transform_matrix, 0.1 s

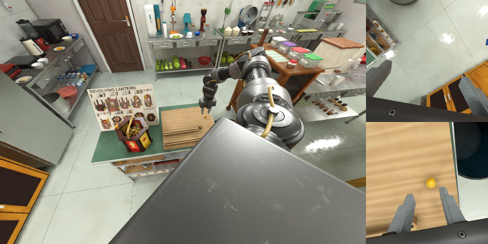R 384 -652 78, -1 0 -100, -63 -78 0, 40. L 483 408 499, 0 0 -100, 0 100 0, 110. Base. Head -49 51. Camera 99 -59 747, 41 -48 -78, -76 -65 0
right matrix: 0.775 -0.632 -0.005 0.384 -0.632 -0.775 0.002 -0.652 -0.005 0.002 -1.000 0.078; gripper: 0.040
left matrix: -1.000 0.000 0.000 0.483 0.000 1.000 0.000 0.408 0.000 0.000 -1.000 0.499; gripper: 0.110
base: 0.000 0.000 0.000
head: -0.863 0.892

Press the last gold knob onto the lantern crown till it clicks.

right matrix: 0.775 -0.633 -0.003 0.380 -0.633 -0.775 -0.001 -0.660 -0.001 0.003 -1.000 0.069
left matrix: -1.000 0.000 0.000 0.483 0.000 1.000 0.000 0.409 0.000 0.000 -1.000 0.498
